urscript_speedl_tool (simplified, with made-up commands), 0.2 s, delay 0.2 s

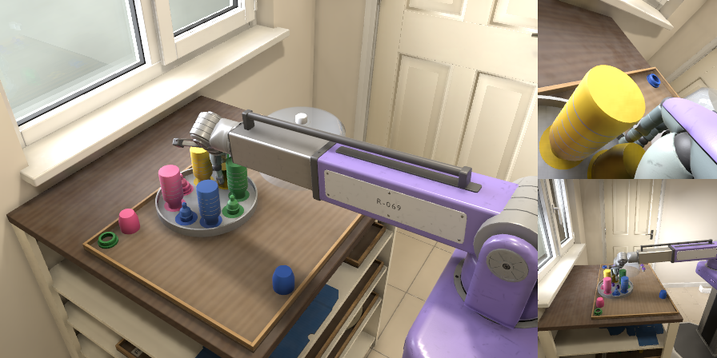R -138 800 1085, 2 100 0, 22 -1 98, 44, tips 15 14 122, 21 72 124, 4 75 123, -12 67 119, -28 69 107. Base. Camera 856, -2 61 79, 100 3 0

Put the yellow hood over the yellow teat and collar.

speedl(in_tool([0.000, 0.000, 0.000, 0.00, 0.00, 0.00]), a=5)
rq_move(116)
set_thumb([0.000, -0.015, 0.000])
set_index([0.000, 0.016, 0.000])
set_middle([0.000, 0.017, 0.000])
set_ring([0.000, 0.017, 0.000])
set_little([0.000, 0.016, 0.000])
set_base([0.000, 0.000, 0.00])
